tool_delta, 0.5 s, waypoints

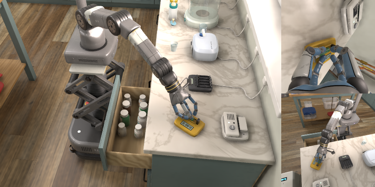R 194 891 701, 52 72 -46, -8 -49 -87, 20, tips 0 -16 123, 17 0 123, 0 17 123, -17 0 123. Camera 1131, -1 74 68, 100 1 0

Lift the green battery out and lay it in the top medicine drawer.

R498498502500500500492t500504501i496500500m500495500r504500501
